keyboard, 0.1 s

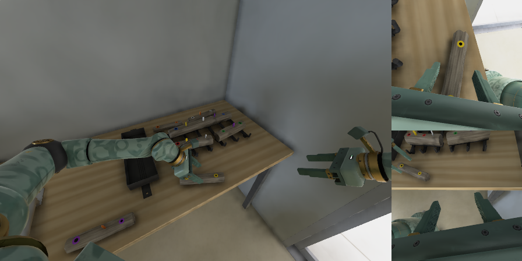R 357 383 269, -46 71 53, 75 0 66, 66. L 12 511 321, 60 80 4, 7 0 -100, 63. Base. Head 20 41. Camera 576, 0 66 75, 100 0 0

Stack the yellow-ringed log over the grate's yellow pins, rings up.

L> d1 f10
